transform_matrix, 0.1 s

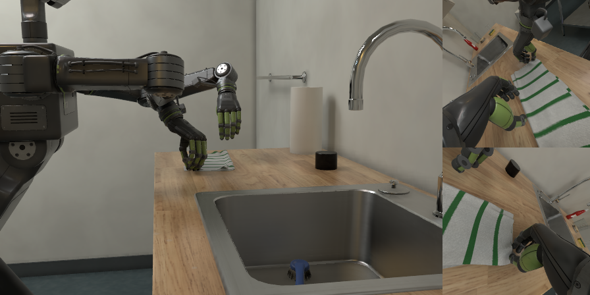R 437 -25 926, -6 -12 -99, 85 -52 1, 9, tips 15 35 123, 21 61 125, 4 58 125, -13 55 122, -28 57 109. L 553 144 993, -1 -1 -100, 11 99 -1, 45, tips 15 -17 124, 21 -77 125, 4 -77 126, -12 -78 122, -28 -80 109. Camera 341 -1313 1174, 14 98 -15, 99 -14 -1
right matrix: 0.519 0.853 -0.058 0.437 0.845 -0.523 -0.115 -0.025 -0.129 0.011 -0.992 0.926; gripper: 0.009; thumb: 0.015 0.035 0.123; index: 0.021 0.061 0.125; middle: 0.004 0.058 0.125; ring: -0.013 0.055 0.122; little: -0.028 0.057 0.109
left matrix: -0.994 0.105 -0.009 0.553 0.105 0.994 -0.008 0.144 0.008 -0.008 -1.000 0.993; gripper: 0.045; thumb: 0.015 -0.017 0.124; index: 0.021 -0.077 0.125; middle: 0.004 -0.077 0.126; ring: -0.012 -0.078 0.122; little: -0.028 -0.080 0.109

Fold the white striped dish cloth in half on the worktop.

right matrix: 0.520 0.853 -0.057 0.436 0.845 -0.523 -0.115 -0.024 -0.128 0.011 -0.992 0.931; gripper: 0.010; middle: 0.004 0.058 0.124
left matrix: -0.994 0.105 -0.009 0.552 0.105 0.994 -0.007 0.144 0.008 -0.008 -1.000 0.994; little: -0.028 -0.079 0.110
